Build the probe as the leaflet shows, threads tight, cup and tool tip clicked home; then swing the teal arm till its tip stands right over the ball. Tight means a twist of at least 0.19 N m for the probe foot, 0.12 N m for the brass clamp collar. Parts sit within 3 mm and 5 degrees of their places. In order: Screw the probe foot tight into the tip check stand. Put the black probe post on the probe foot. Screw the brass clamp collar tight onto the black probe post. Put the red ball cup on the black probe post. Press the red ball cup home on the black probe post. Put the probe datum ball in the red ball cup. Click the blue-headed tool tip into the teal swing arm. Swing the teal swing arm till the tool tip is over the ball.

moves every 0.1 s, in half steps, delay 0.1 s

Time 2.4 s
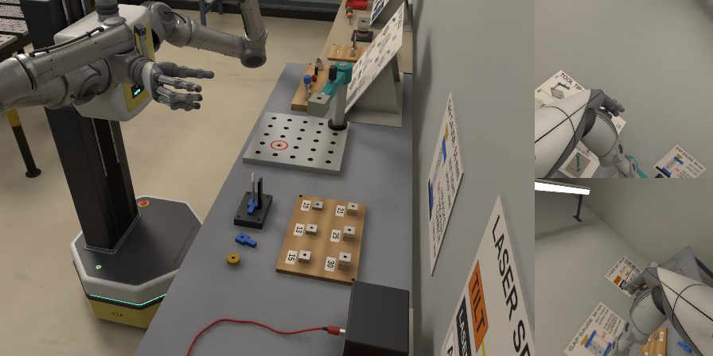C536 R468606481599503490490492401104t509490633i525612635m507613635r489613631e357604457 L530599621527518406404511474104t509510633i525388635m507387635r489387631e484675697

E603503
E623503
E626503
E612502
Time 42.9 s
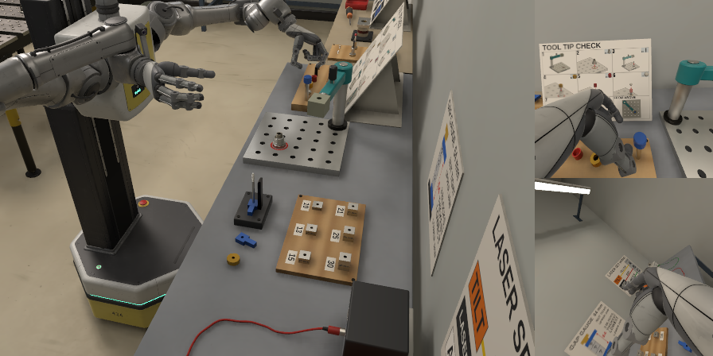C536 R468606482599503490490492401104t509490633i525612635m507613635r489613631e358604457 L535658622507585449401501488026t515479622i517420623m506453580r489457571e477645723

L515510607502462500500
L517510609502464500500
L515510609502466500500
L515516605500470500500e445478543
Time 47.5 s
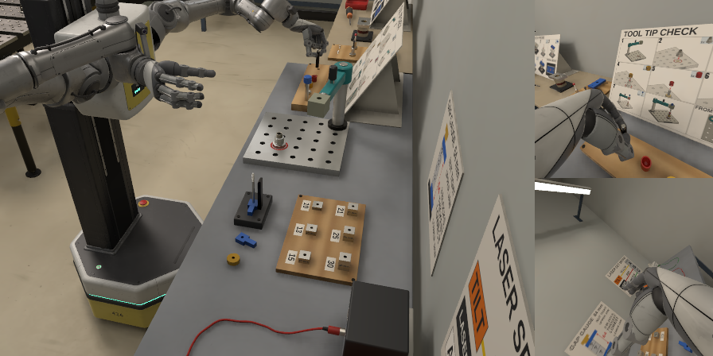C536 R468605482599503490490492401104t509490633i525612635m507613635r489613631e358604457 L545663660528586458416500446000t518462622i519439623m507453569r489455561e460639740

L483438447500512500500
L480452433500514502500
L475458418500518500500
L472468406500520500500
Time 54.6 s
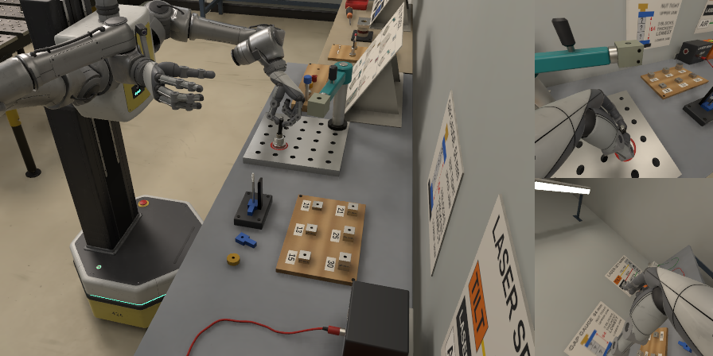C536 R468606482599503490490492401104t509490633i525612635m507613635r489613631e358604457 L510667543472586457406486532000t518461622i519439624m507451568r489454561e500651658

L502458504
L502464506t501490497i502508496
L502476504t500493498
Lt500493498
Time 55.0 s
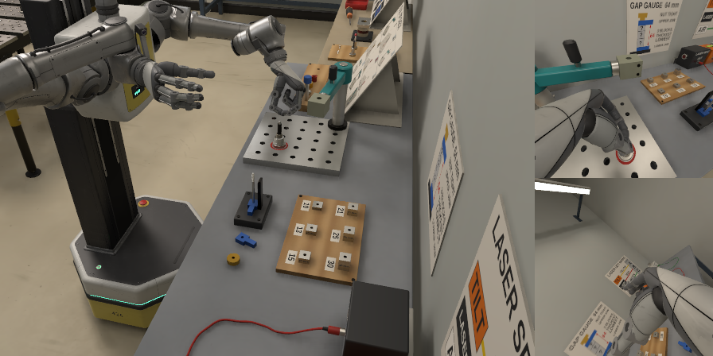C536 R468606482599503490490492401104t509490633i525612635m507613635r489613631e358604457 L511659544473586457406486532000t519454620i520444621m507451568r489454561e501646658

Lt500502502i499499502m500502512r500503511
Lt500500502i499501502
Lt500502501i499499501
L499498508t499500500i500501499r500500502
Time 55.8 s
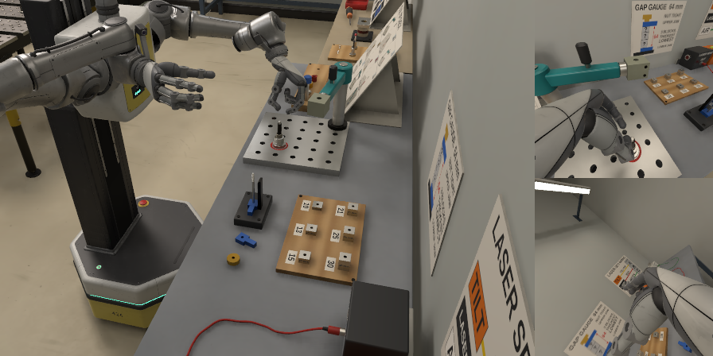C536 R468606482599503490490492401104t509490633i525612635m507613635r489613631e358604457 L512658549474586456406486530013t516469625i517427627m507453580r489457571e501646661

L522486600500484496500
L521486604500482496500t499505500i500497500
L521486606500480496500t500502500
L523488606500478496500t500501501e481488585
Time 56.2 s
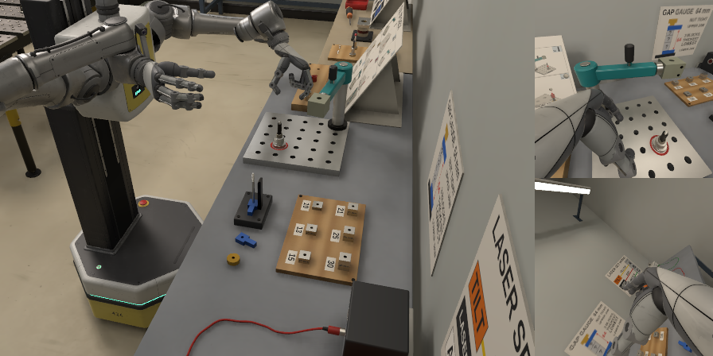C536 R468606482599503490490492401104t509490633i525612635m507613635r489613631e358604457 L517656570482586453402489518035t514485626i516413628m507453580r489457571e499646678

L523488606502476496500t500501501
L523486606502476496500
L523488606500476496500
L521490606500476496500
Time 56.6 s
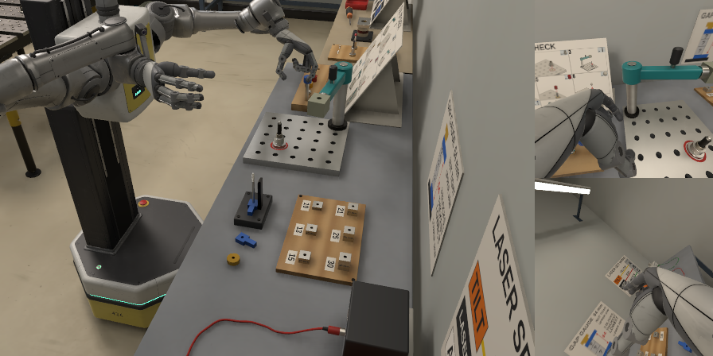C536 R468606482599503490490492401104t509490633i525612635m507613635r489613631e358605457 L523653592493587451400493500036t513486627i516413628m507453580r489457571e494644697

L521494606502476496500
L523498606502476496500
L523504606500476496500
L522510602500476496500e447492571
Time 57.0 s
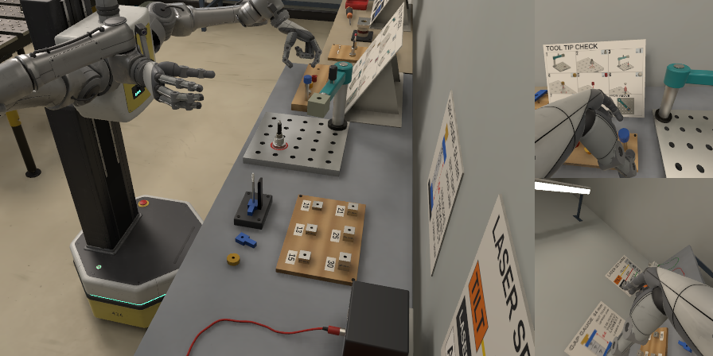C536 R468606482599503490490492401104t509490633i525612635m507613635r489613631e358605457 L528653614505587451402496482036t513486627i516413628m507453580r489457571e485643714

L520520593500478496500
L517528583502482496500
L514538569502486496500
L512544557500488498500
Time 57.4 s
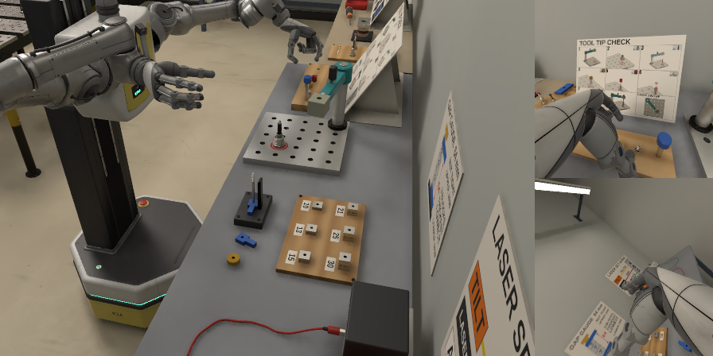C536 R468606482599503490490492401104t509490633i525612635m507613635r489613631e358605457 L533657632513587452405498469036t513486627i516413628m507453580r489457571e473643728

L507554543500488498500
L504558528500490498500
L501550514500494498500
L500536506500496498500
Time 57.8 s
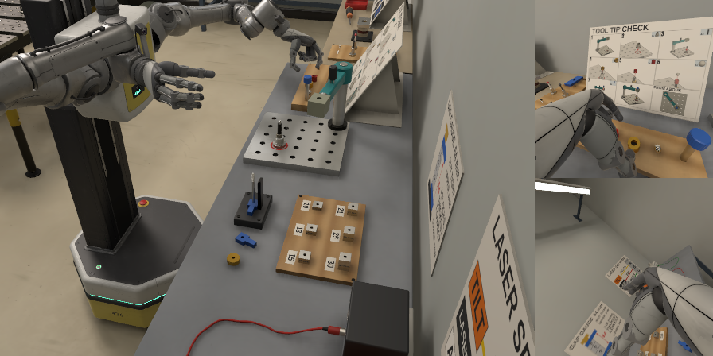C536 R468606482599503490490492401104t509490633i525612635m507613635r489613631e358604457 L535669642519587454408499461037t513486627i516412628m507453580r489457571e466648734

L498518502
hold
hold
hold
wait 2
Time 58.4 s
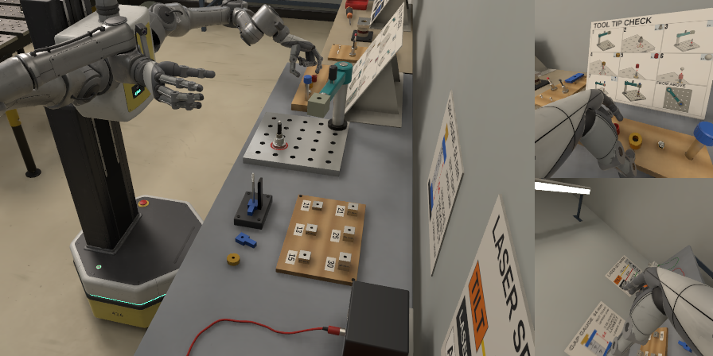C536 R468606482599503490490492401104t509490633i525612635m507613635r489613631e358604457 L535673642520586454408500460037t513486627i516412628m507453580r489457571e465651734

hold
L500504498t501498497i500503498
L502512494t501495495i500505495
L503522488i500505496
L505526486i500504498e511516485
L505526486500498500500i500504500
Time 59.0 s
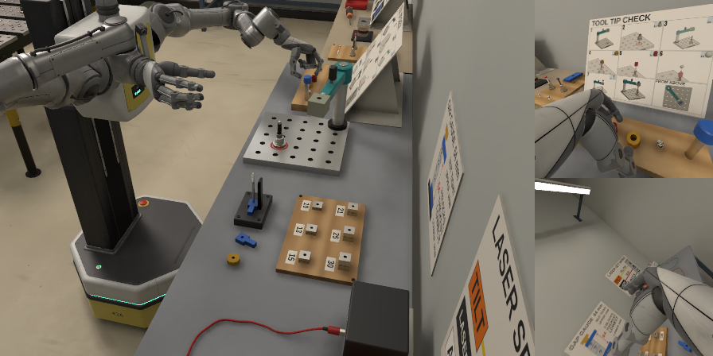C536 R468606482599503490490492401104t509490633i525612635m507613635r489613631e358604457 L536676641520587454408500460030t514481623i517418624m507453580r489457571e466653733

L505526486t500499500i500505500
L503522488t501498500i501505500
L503516492t501496500i501505500
L500508496i501505500
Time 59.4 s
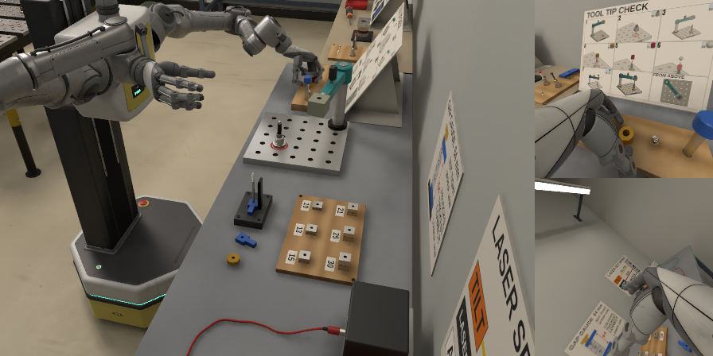C536 R468606482599503490490492401104t509490633i525612635m507613635r489613631e358604457 L537681638520587454409500459026t515480622i517423624m507453580r489457571e468657730

Lt501496500i501505500m500500501
L500506500500500502500t500496500i500505500
Lt501495500i500505500
Lt501495500i500505500
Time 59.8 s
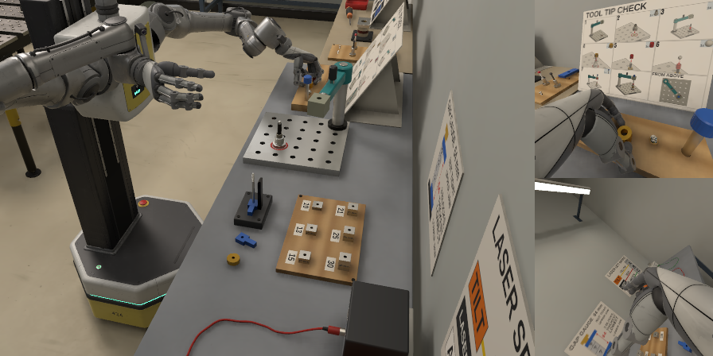C536 R468606482599503490490492401104t509490633i525612635m507613635r489613631e358604457 L537682637521587455409501459017t515475622i518429624m507453580r489457571e468658729

Lt501495500i501505500
Lt500499500i500501500
Lt500495499i501506497m500500499r500500499
Lt501490497i502511495m500500497r500500497
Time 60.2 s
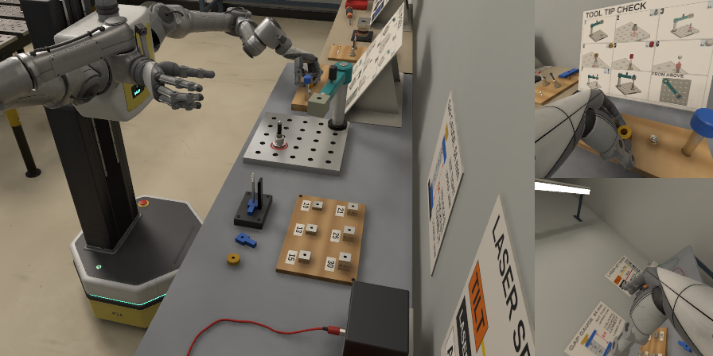C536 R468606482599503490490492401104t509490633i525612635m507613635r489613631e358604457 L537682637521587455409501459013t516472622i518432624m507453580r489457571e469658729

Lt501486496i502514493m500500497r500500497
Lt501487496i502512494m500500497r500500497
Lt501486496i502513494m500500497r500500497
Lt501486496m500500497r500500497
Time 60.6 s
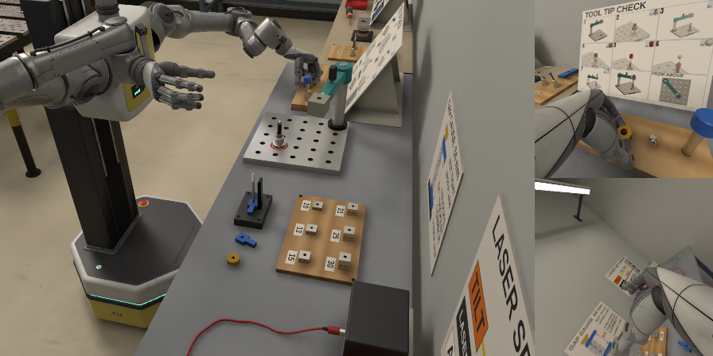C536 R468606482599503490490492401104t509490633i525612635m507613635r489613631e358604457 L538682637521587455409501459011t516471622i518434623m506453576r489457568e469658729

Lt501486497m501500497r500500497
Lt501486497m501500497r500499497
Lt501486497m500500497r500499497
Lt501486496m500500497r500499497
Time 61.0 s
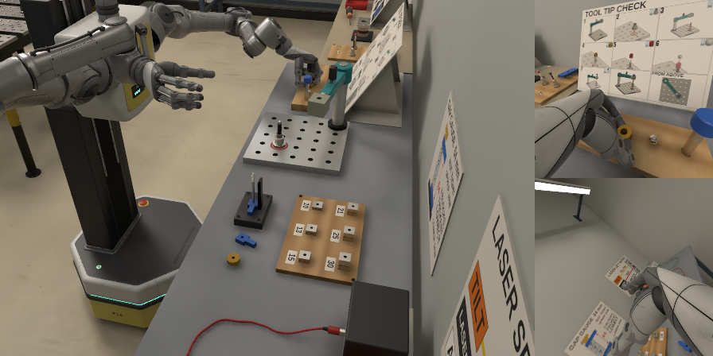C536 R468606482599503490490492401104t509490633i525612635m507613635r489613631e358604457 L537682637520587455409500459010t516471622i518434623m507453571r489456563e469658729

Lt501486496m500499498r500499498
Lt501486496m500499498r500499499
Lt501486497m500499499r500498499
Lt501486497m500499499
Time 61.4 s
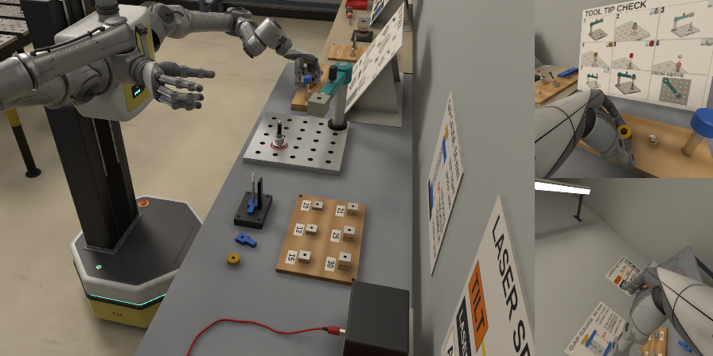C536 R468606482599503490490492401104t509490633i525612635m507613635r489613631e358604457 L537682637520587455409500459011t516471622i518434623m507452568r489455561e468658729

L498502502t501486497
L498492502t501486496
L498476502t501486496
L498452498500502500500t501489497i502510496
L496432494500506500500t500493498i501506498
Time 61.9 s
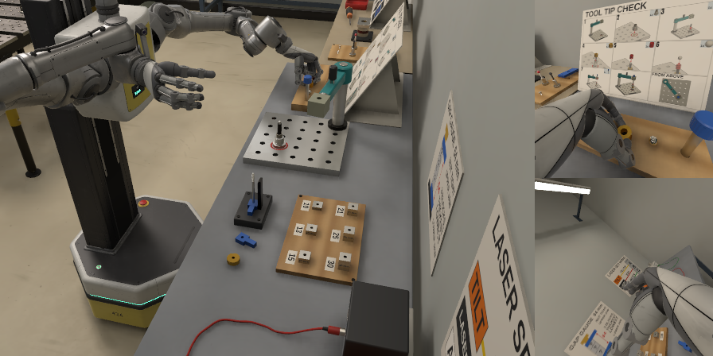C536 R468606482599503490490492401104t509490633i525612635m507613635r489613631e358604457 L537681637520587455409500459011t516471622i518434623m507451568r489453560e469657729

L493422486500508500500t500494499
L490420475500510500500t500494499e525456486
L488426463500510500500t500494499e532460476
L485432451500512500500t500493498
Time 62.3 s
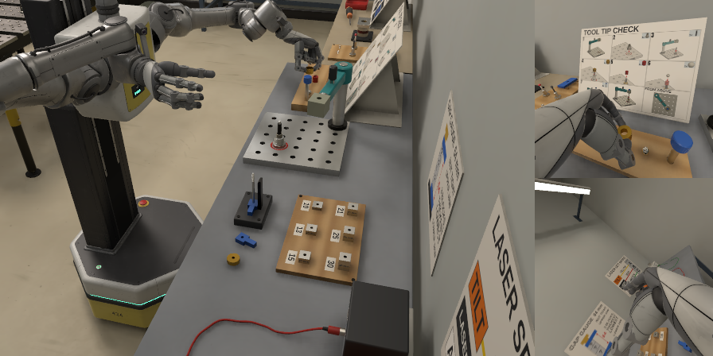C536 R468605482599503490490492401104t509490633i525612635m507613635r489613631e358604457 L537667634518587454407500463012t516471622i518434624m507451568r489453560e473649728

L482446441500512500500t500493498
L480458437500512498500t500493498
L480468431500514500500t500493498
L477474422500516500500t500493498
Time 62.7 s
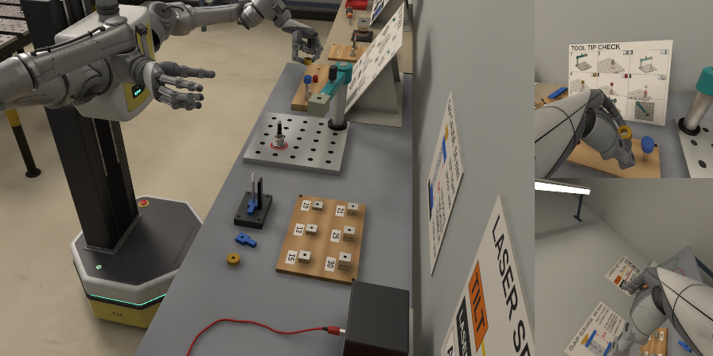C536 R468606482599503490490492401104t509490633i525612635m507613635r489613631e358604457 L533654621514587452404500472012t516471622i518434624m507451568r489453560e481644719

L475482414500518500500t500493498
L472490408498518500500t500493498e541498428
L472496404498520500500t500492498i501508497
L470502402498520498500t501490498i502509496
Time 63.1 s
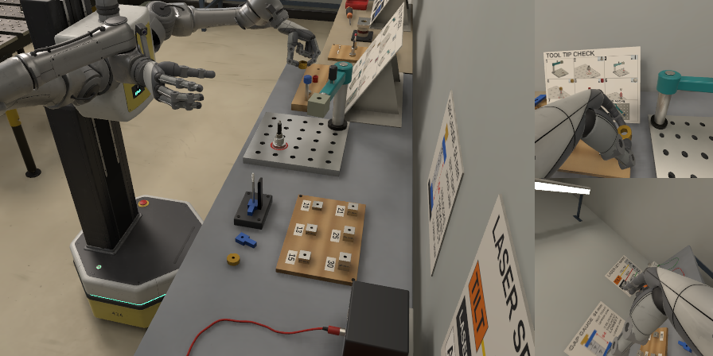C536 R468606482599503490490492401104t509490633i525612635m507613635r489613631e358604457 L528650603508587451401500484012t516471622i518434624m507451568r489453560e490643705

L470506402498520498500t501489497i502511495
L472510402500520500500t501488497i502512495
L472516404500520500500t501486496i502513494
L472518404498518500500t501486496e517508425
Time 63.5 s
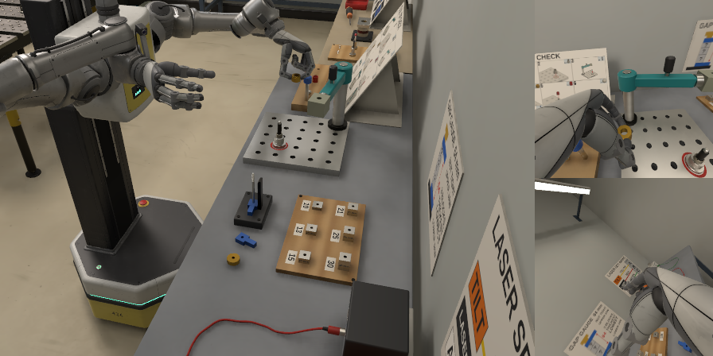C536 R468606482599503490490492401104t509490633i525612635m507613635r489613631e358605457 L523651584502587451400501497012t516471622i518434624m507451568r489453560e497645687

L470520406498516498500t501486496
L470522406498514498500t501486496
L474524410498512500500t501486496
L475520416498512500500t501486496
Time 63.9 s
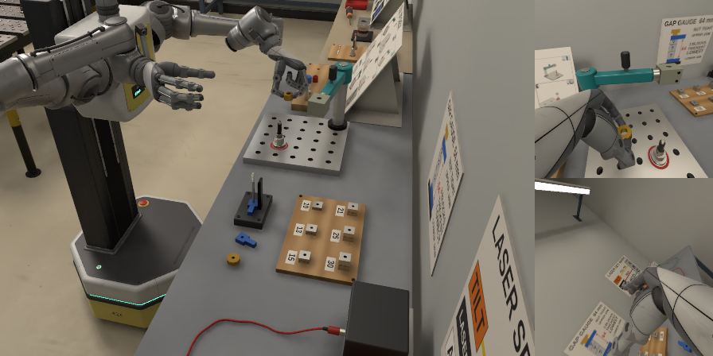C536 R468606482599503490490492401104t509490633i525612635m507613635r489613631e358604457 L516656560495587451401501512011t516470622i518434624m507451568r489453560e500647670

L480516435498508500500t501486496
L485510455498504500500t501486496
L491506477t501487496
Lt500491498i501509497
